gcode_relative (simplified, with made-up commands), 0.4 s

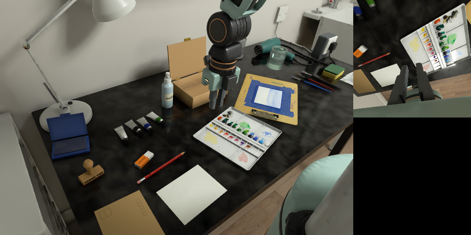R 368 283 135, 0 0 -100, 64 -77 0, 16. Camera -196 319 544, 77 10 -63, 16 -99 4

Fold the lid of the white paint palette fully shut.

G91 G1 X-29.8 Y-18.8 Z-68.4 A0.0 B0.0 C11.9 S16.1
